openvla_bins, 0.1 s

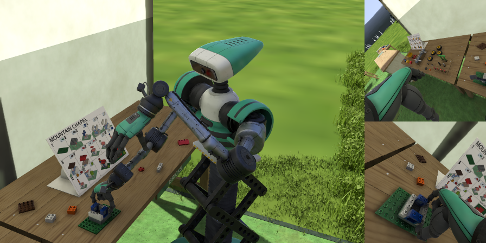R -331 357 1486, -2 91 42, -88 -22 42, 43, tips 15 7 121, 15 86 122, 6 45 63, -10 43 56, -22 42 51. L -167 94 1092, -3 90 43, 86 -19 47, 96, tips 15 12 123, 21 -106 124, 4 -106 125, -13 -107 122, -28 -104 102. Base. Camera 1798, 3 -90 -43

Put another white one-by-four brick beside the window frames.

129 123 127 125 129 126 121 129 128 128 128 128 128 128 128 128 128 128 128 128 128 128 128 128 128 128 128 128 255 128 128 128 128 128 128 128 128 128 128 128 128 128 128 128 128 128 128
